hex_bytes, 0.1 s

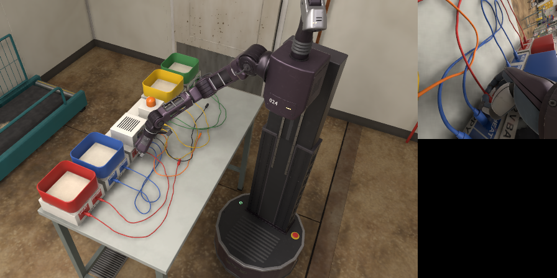R -260 1234 1155, -25 90 36, -40 25 -88, 0, tips 16 30 90, 16 45 91, 6 38 53, -8 35 48, -18 34 43. Base. Camera 1262, 3 70 71, 100 -4 0

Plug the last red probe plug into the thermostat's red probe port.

800800800800800800F3A7FE7C78147F884E8148008008008007FB8197FF7F7813800800800
